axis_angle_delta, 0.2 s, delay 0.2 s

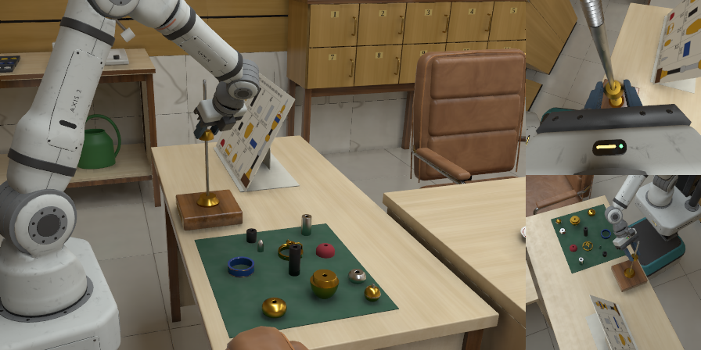R 494 306 230, -13 69 -71, 98 18 0, 37. Camera 20 -939 651, 42 83 -37, 89 -45 1

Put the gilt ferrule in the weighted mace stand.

position: 0.0 0.0 -9.9; rotation: -0.79 -0.57 -0.24 0.1; gripper: 2.8
